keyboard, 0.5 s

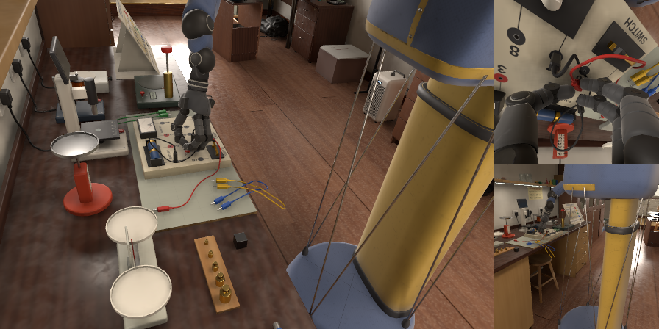R -130 615 906, -13 93 -34, 76 -13 -64, 5, tips 0 -14 160, 15 14 161, -15 12 160. Base. Camera 1431, 5 59 81, 100 -9 0

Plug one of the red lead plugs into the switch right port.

> w1 x3 thumb 0 -1 -1 index 0 1 0 middle 0 -6 0
